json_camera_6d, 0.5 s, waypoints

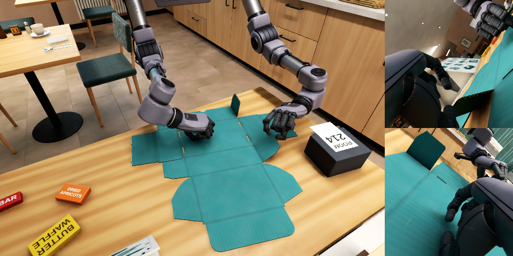R 40 32 817, 32 68 65, 93 -37 -7, 5, tips 15 32 108, 22 61 110, 5 43 75, -11 41 65, -27 37 60. L 255 32 733, -37 92 -8, 71 34 61, 12, tips 14 -28 106, 23 -68 109, 5 -43 74, -11 -40 66, -27 -37 60. Base. Camera 567, -4 -75 -66
{"right": {"position": [0.040, 0.032, 0.817], "rotation": [-0.195, -0.628, 0.753, 0.926, -0.370, -0.069], "gripper": 0.005, "thumb": [0.015, 0.032, 0.108], "index": [0.022, 0.061, 0.110], "middle": [0.005, 0.043, 0.075], "ring": [-0.011, 0.041, 0.065], "little": [-0.027, 0.037, 0.060]}, "left": {"position": [0.255, 0.032, 0.733], "rotation": [-0.594, -0.166, 0.787, 0.714, 0.342, 0.611], "gripper": 0.012, "thumb": [0.014, -0.028, 0.106], "index": [0.023, -0.068, 0.109], "middle": [0.005, -0.043, 0.074], "ring": [-0.011, -0.040, 0.066], "little": [-0.027, -0.037, 0.060]}, "base": [0.000, 0.000, 0.000]}

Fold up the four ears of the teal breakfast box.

{"right": {"position": [0.039, 0.038, 0.828], "rotation": [-0.203, -0.635, 0.745, 0.918, -0.388, -0.080], "gripper": 0.012, "thumb": [0.012, 0.025, 0.112], "index": [0.022, 0.061, 0.109], "middle": [0.005, 0.043, 0.074], "ring": [-0.011, 0.041, 0.065], "little": [-0.027, 0.037, 0.060]}, "left": {"position": [0.210, 0.029, 0.713], "rotation": [-0.650, -0.190, 0.736, 0.620, 0.427, 0.658], "gripper": 0.012, "thumb": [0.018, -0.028, 0.109], "index": [0.023, -0.067, 0.109], "middle": [0.005, -0.043, 0.075], "ring": [-0.011, -0.040, 0.066], "little": [-0.027, -0.037, 0.059]}, "base": [0.000, 0.000, -0.001]}
